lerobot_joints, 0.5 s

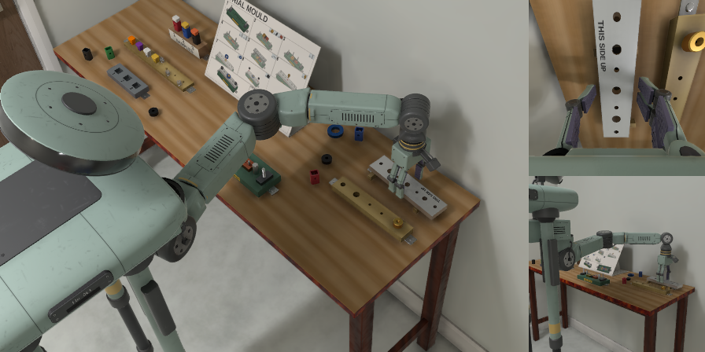R joints -17 99 92 71 81 91 41, 820 -195 46, 0 0 -100, -100 7 0, 67. Torso joints 590. Base. Camera -108 -880 1437, 37 53 -76, 75 -66 -9
{"j1.pos": -17.3, "j2.pos": 98.8, "j3.pos": 92.3, "j4.pos": 70.6, "j5.pos": 80.9, "j6.pos": 90.8, "j7.pos": 40.7, "grip.pos": 56, "t1.pos": 590.0, "forward.pos": 0.0, "left.pos": 0.0, "turn_left.pos": 0.0}

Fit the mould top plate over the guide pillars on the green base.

{"j1.pos": -17.6, "j2.pos": 98.1, "j3.pos": 92.9, "j4.pos": 71.2, "j5.pos": 81.7, "j6.pos": 89.9, "j7.pos": 40.4, "grip.pos": 56, "t1.pos": 590.0, "forward.pos": 0.0, "left.pos": 0.0, "turn_left.pos": 0.0}
